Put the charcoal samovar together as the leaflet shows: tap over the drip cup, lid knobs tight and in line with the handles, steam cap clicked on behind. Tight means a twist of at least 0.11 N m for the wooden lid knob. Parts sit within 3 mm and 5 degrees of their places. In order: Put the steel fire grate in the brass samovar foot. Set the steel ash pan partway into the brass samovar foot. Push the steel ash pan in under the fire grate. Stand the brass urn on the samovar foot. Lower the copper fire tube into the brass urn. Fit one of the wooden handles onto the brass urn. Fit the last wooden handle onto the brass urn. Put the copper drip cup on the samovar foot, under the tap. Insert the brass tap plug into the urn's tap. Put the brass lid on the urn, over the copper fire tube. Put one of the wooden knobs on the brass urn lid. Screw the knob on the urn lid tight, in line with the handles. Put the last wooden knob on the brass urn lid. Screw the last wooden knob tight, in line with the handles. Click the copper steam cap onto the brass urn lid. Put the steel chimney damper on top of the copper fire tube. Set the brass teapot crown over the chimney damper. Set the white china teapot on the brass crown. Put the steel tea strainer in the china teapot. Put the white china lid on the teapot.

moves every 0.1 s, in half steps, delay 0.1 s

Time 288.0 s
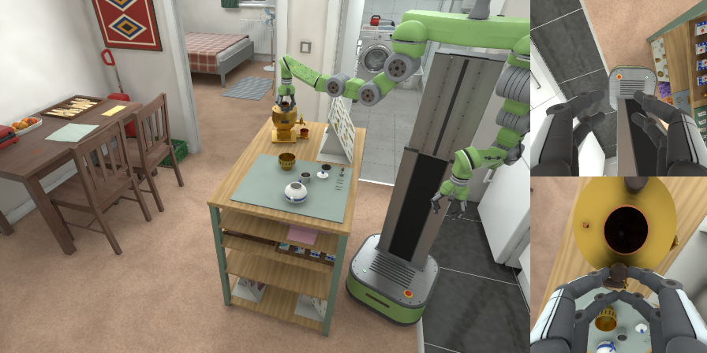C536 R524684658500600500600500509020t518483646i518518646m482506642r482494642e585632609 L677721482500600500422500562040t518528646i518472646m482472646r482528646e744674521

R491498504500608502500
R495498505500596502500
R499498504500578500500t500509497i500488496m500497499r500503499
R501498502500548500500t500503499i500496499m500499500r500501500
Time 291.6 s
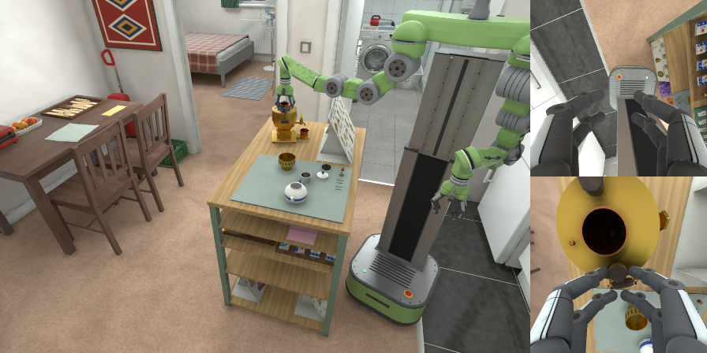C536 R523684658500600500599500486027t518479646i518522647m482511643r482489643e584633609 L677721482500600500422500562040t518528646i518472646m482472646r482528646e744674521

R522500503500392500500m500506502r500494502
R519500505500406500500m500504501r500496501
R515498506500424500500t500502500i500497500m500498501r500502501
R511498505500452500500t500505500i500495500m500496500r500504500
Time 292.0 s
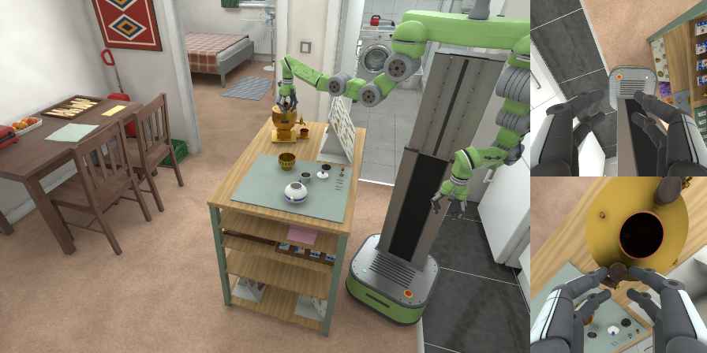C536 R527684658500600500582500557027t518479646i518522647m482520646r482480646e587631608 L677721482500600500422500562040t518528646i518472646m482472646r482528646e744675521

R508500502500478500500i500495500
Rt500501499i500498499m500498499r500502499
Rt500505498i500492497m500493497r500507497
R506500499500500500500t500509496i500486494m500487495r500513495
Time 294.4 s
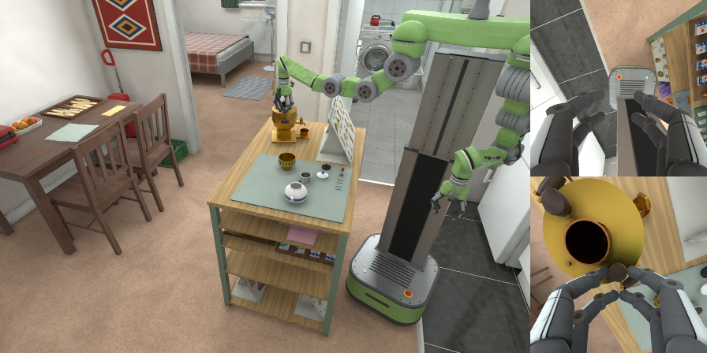C536 R522684658500600500587500450026t518479647i518520646m482509643r482492643e583633610 L677721482500600500422500562040t518528646i518472646m482472646r482528646e744674521

R522498493500392500500m500507502r500493502
R523500497500390500500t500501500m500509503r500491503
R524500502500390500500m500509503r500491503
R522498503500392500500m500506502r500493502
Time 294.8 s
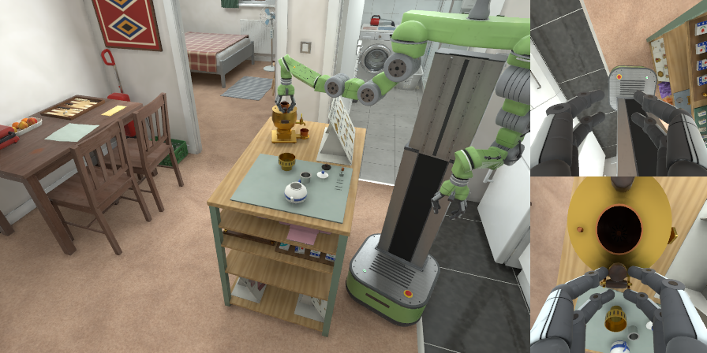C536 R525684658500600500599500516027t518479647i518521646m482516645r482485645e585633609 L677721482500600500422500562040t518528646i518472646m482472646r482528646e744674521

R519498505500406500500m500504501
R515500506500424500500t500503500i500498500m500498500r500502500
R511500505500452500500t500505500i500495500m500496500r500504500
R508498500500482500500t501500500
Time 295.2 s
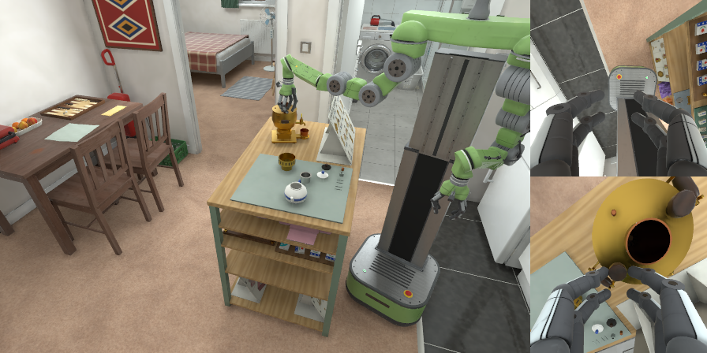C536 R527684659500600500571500570025t518480647i518520646m482519646r482481646e587631609 L677721482500600500422500562040t518528646i518472646m482472646r482528646e744675521

R505498497500522500500t500502499i500498499m500499499
R499500494500556500500t500507497i500492497m500494497r500507497
R494500492500584500500t500512496i500487495m500488495r500512495
R492498492500602500500t500513495i500485494m500487495r500513494
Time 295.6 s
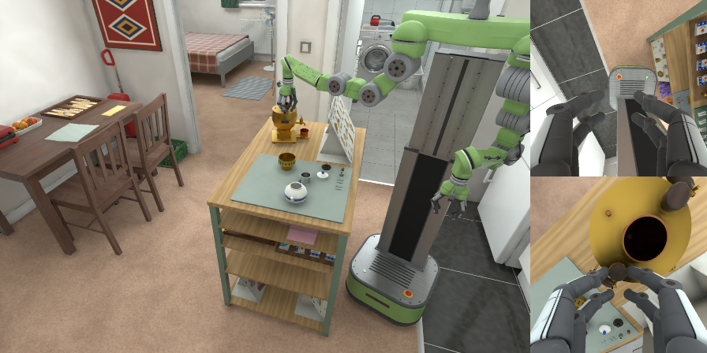C536 R526684658500600500585500553021t518481646i518518646m482513644r482487645e587631609 L677721482500600500422500562040t518528646i518472646m482472646r482528646e744675521

R491498496500608500500
R490498498500610500500t500512496i500484494r500505498
R489498502502610500500
R491498504502608500500
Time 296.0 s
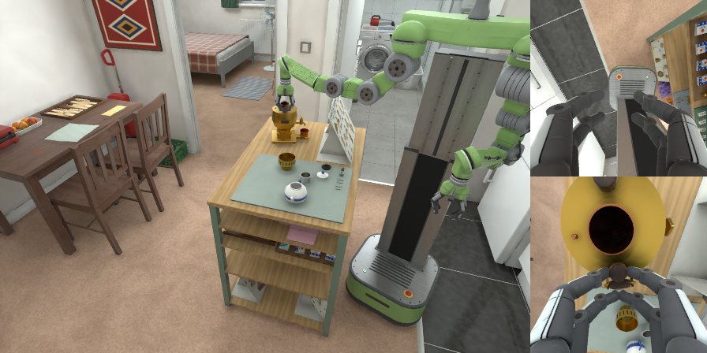C536 R523684658500600500598499480020t518482646i518518646m482506642r482494642e584633609 L677721482500600500422500562040t518528646i518472646m482472646r482528646e744674521

R495498505500596502500
R499498506500576502500t500509497i500488496m500496499r500503499
R501498502500548500500t500503499i500496499m500499500r500501500
R506498499500518500500t500499500i500501500m500501500r500499500
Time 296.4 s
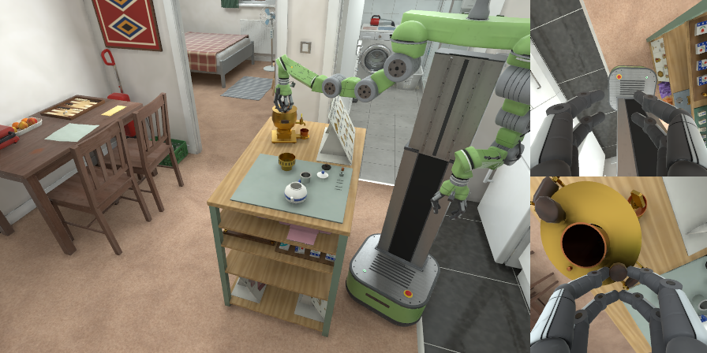C536 R521684659500600500568500426020t518482646i518518646m482506642r482494642e582634611 L677721482500600500422500562040t518528646i518472646m482472646r482528646e744674521

R509498496500478500500t500499500i500501500m500501500r500499500
R514498493500444500500t500499500i500502500m500502500r500498500
R517500490500416500500t500498500i500502500m500503500r500498500
R521500491500400500500m500502500r500498500
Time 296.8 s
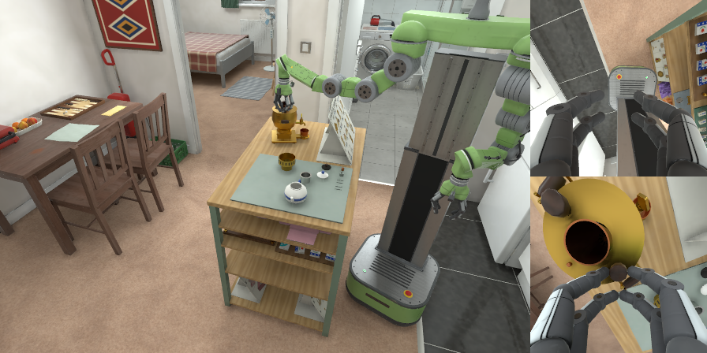C536 R521684659500600500582500443025t518480647i518520646m482508643r482492643e582634610 L677721482500600500422500562040t518528646i518472646m482472646r482528646e744674521

R522500493500392500500m500504501r500496501
R523498497500390500500i500499500m500508503r500492503
R522498501500390500500i500499500m500509503r500491503e502480499 Le491508486
R522498503500392500500i500500501m500508502r500492502e502476500 Le491510486
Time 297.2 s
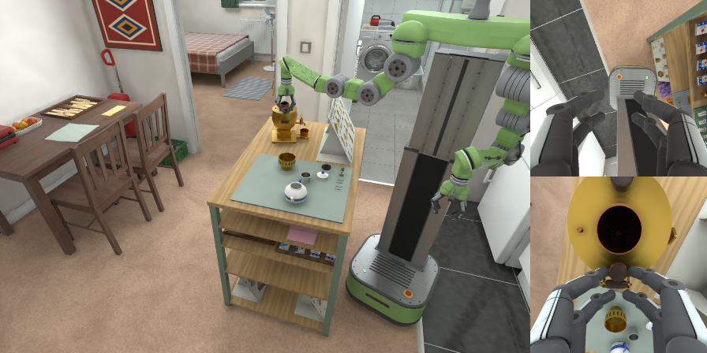C536 R525684658500600500599500515027t518478647i518521646m482514644r482486644e585633609 L677721482500600500422500562040t518528646i518472646m482472646r482528646e744674521

R519498505500404500500i500501500m500505501r500495501
R515500506500424500500t500503500i500497500m500499501r500501501
R511500505500452500500t500505500i500494500
R508500502500482500500t500505500m500496501r500504501
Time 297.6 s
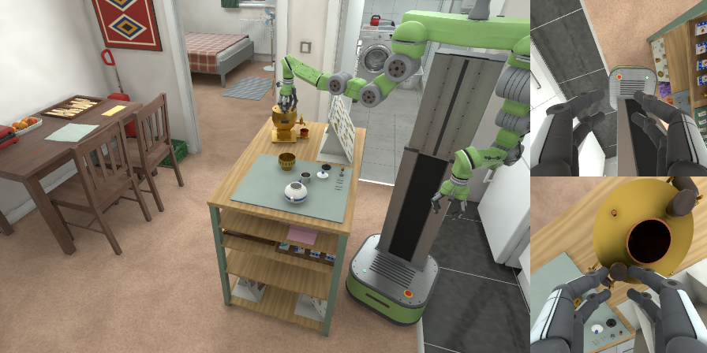C536 R527684659500600500571500570024t518480647i518520647m482519646r482481646e587630608 L677721482500600500422500562040t518528646i518472646m482472646r482528646e744675521

R503500497500522502500t500502499i500496498m500498499r500502499
R498500493500556502500t500507497i500490496m500492497r500508497
R494500492498584500500t500511495i500484493m500487494r500513494
R492498492498602500500t500511496i500484494m500488495r500512495
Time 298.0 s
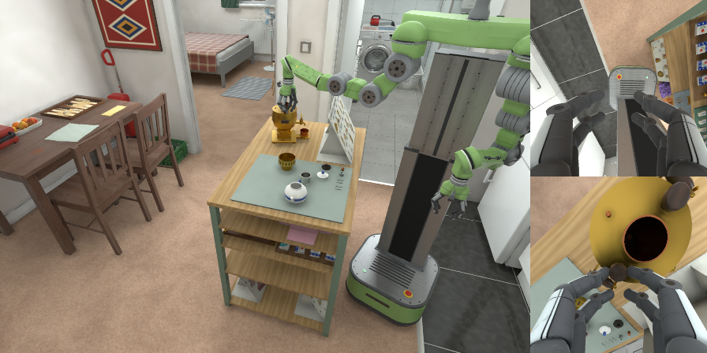C536 R526685658500600500589500546021t518482646i518518646m482510644r482490644e586631608 L677721482500600500422500562040t518528646i518472646m482472646r482528646e744675521

R489498493500610500500t500512496i500482494m500491497r500509497
R490498498502608500500m500495499r500505499
R490498500500608500500
R491498504500608500500i500483493
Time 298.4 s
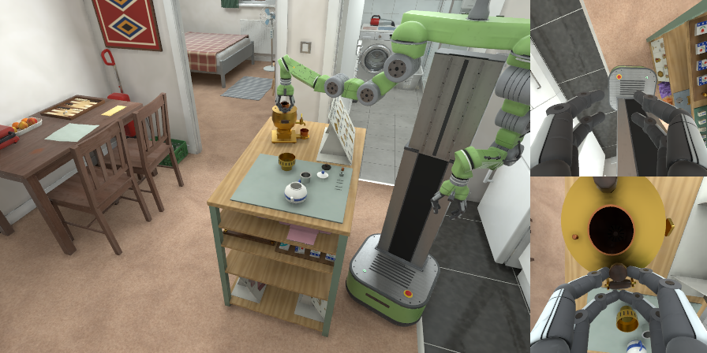C536 R523684658500600500598500480020t518482647i518518647m482506643r482494643e584633609 L677721482500600500422500562040t518528646i518472646m482472646r482528646e744675521

R495498505500596500500
R499498506500578500500t500509497i500488496m500497499r500503499
R501498502500548500500t500503499i500496499m500499500r500501500
R506498499500518500500t500499500i500501500m500501500r500499500
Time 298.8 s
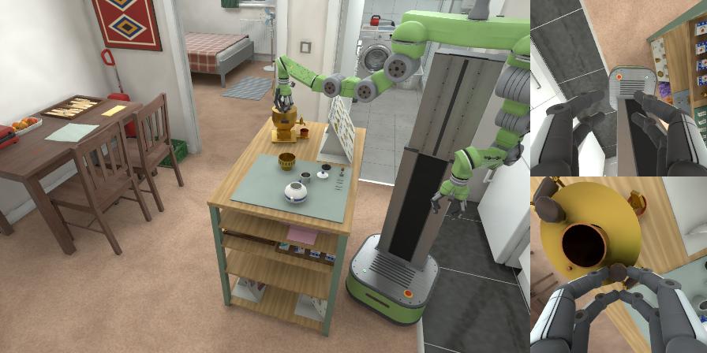C536 R520684659500600500566500425021t518482647i518518647m482507643r482494643e582633611 L677721482500600500422500562040t518528646i518472646m482472646r482528646e744675521

R509498496500478502500t500499500i500501500m500501500r500499500
R514498493500444502500t500498500i500502500m500502500r500498500
R518500492500416500500t500498500i500502500m500503500r500497500
R521500491502400500500t500497500i500502500m500503500r500497500
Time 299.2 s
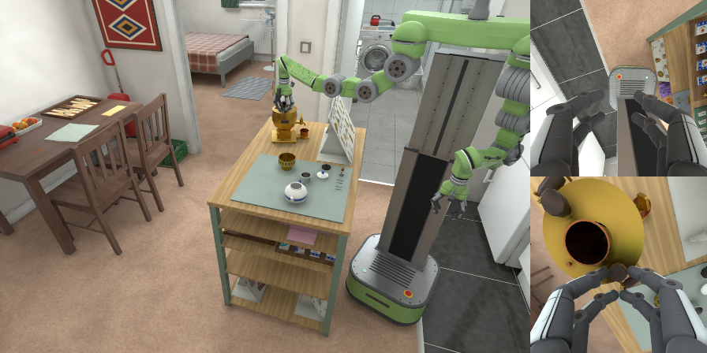C536 R521684659500600500582500443025t518479647i518520647m482508643r482492643e582633610 L677721482500600500422500562040t518528646i518472646m482472646r482528646e744675521

R522500493500392500500t500499500m500505501r500495501
R521498497500390500500t500501500m500508502r500492502
R522498501500390500500m500508502r500491502
R522500503500392500500t501501500m500507502r500493502
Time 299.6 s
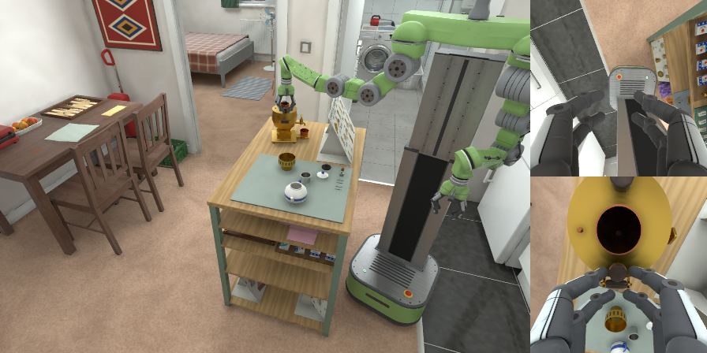C536 R525684658500600500597500525028t518479647i518522647m482516645r482484645e586632608 L677721482500600500422500562040t518528646i518472646m482472646r482528646e744675521

R519500505500404500500r500495502
R515498506500424500500t500504499i500496499m500500501r500500501
R511498505500454500500t500506500i500494500m500497501r500504501
R508500502500478500500t500505500i500494500m500496501r500505500
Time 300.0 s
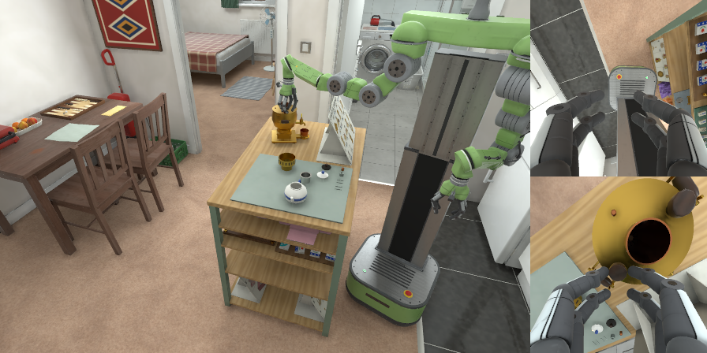C536 R527684659500600500570500572023t518481647i518519647m482519647r482481647e587630608 L677721482500600500422500562040t518528646i518472646m482472646r482528646e744675521

Rt500502499i500496499m500497499r500503499
R506500499t500507496i500490495m500492496r500508496
Rt500511495i500484493m500488494r500512494
Rm500489495r500511495
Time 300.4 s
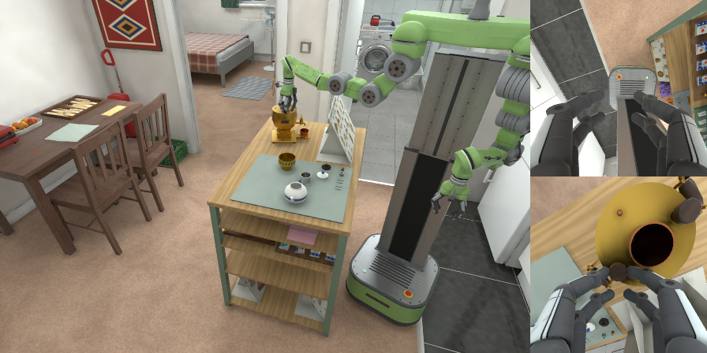C536 R527685659500600500568500574021t518482646i518518646m482510643r482490643e587630609 L677721482500600500422500562040t518528646i518472646m482472646r482528646e744675521

Rt500512496i500484494m500492497r500508497
hold
R505498497500504500500m500496499r500504499
R501498496500528500500
R498498493500556500500
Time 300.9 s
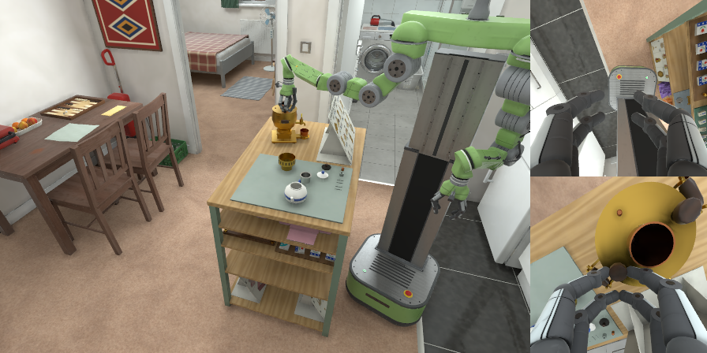C536 R527685659500600500568500573020t519482646i518518646m482507642r482494642e587630609 L677721482500600500422500562040t518528646i518472646m482472646r482528646e744675521

R494498492500584500500
R492498492500600500500
R489498495500608500500
R488498497500610502500
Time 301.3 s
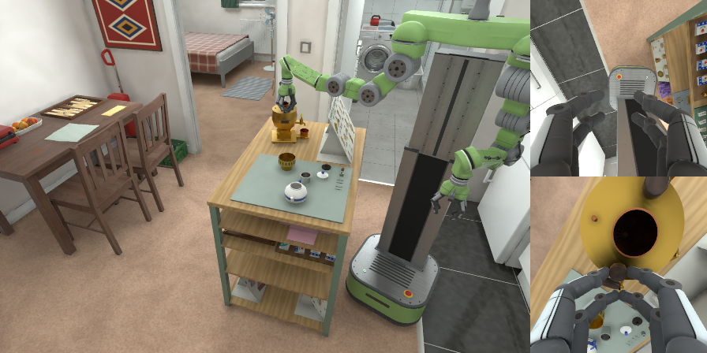C536 R525685658500600500596500528020t518482646i518518646m482507642r482494642e585632609 L677721482500600500422500562040t518528646i518472646m482472646r482528646e744675521

R489498502502610500500
R491498504500608500500
R495498505500596500500
R499498506500578500500t500509497i500487496m500497499r500503499
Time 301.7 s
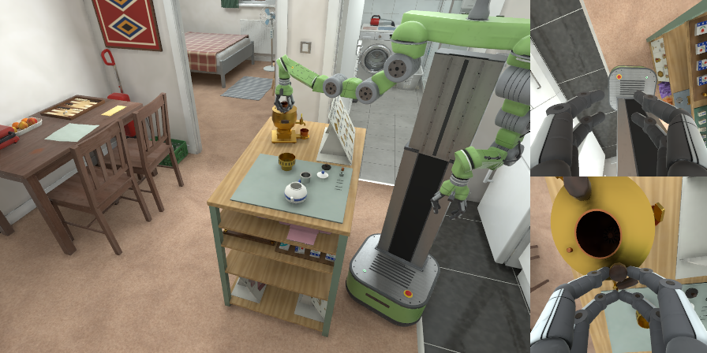C536 R521685658500600500588500453020t518482646i518518646m482507642r482494642e582633610 L677721482500600500422500562040t518528646i518472646m482472646r482528646e744675521

R501498502500548500500t500503499i500496499m500499500r500501500
R506498499500518500500t500499500i500501500m500501500r500499500
R511498496500478500500t500499500m500501500r500499500
R514498493502444500500t500498500i500502500m500502500r500498500
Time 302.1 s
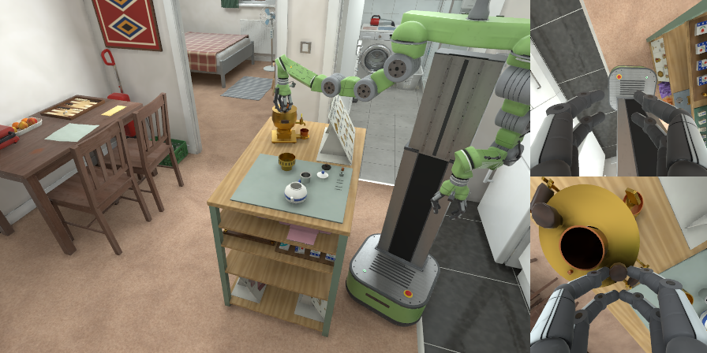C536 R520684659500600500566500425023t518480647i518519647m482508643r482493643e581633611 L677721482500600500422500562040t518528646i518472646m482472646r482528646e744675521

R519500490500416502500t500498500i500502500m500503500r500497500
R521500491500398500500
R522498493500392500500m500506501r500494501
R523498497500390500500m500506502r500494502
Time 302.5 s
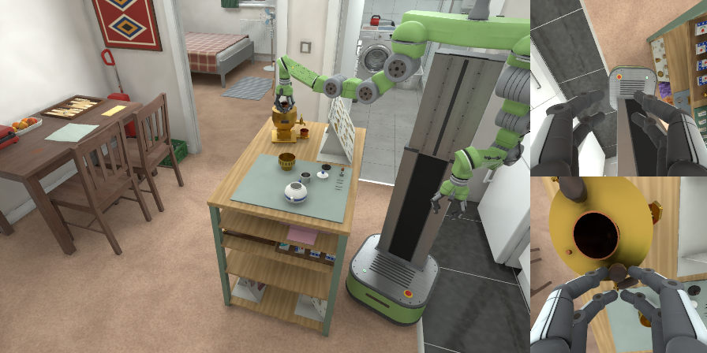C536 R522685658500600500594500467027t518479647i518521647m482510643r482490643e583634609 L677721482500600500422500562040t518528646i518472646m482472646r482528646e744675521

R524500502500390500500m500507503r500492503
R522500503500392500500m500506503r500493503
R519500505500404500500
R516498504500424500500t500503500i500497500m500499501r500501501
